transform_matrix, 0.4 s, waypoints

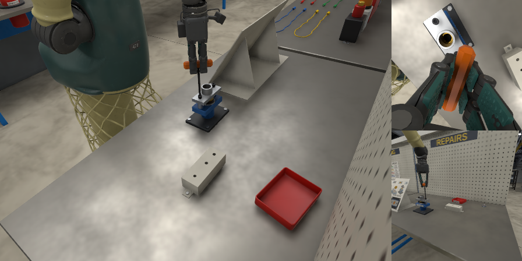R 603 -116 1087, 0 0 -100, 65 -76 0, 17. Base. Camera 1015 -677 1458, -46 58 -67, 82 57 -6
matrix: 0.763 0.647 0.001 0.603 0.647 -0.763 -0.003 -0.116 -0.001 0.003 -1.000 1.087; gripper: 0.017
base: 0.000 0.000 0.000

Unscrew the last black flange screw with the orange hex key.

matrix: 0.759 0.651 0.000 0.603 0.651 -0.759 -0.003 -0.116 -0.002 0.002 -1.000 1.077; gripper: 0.000
base: 0.001 0.000 0.000
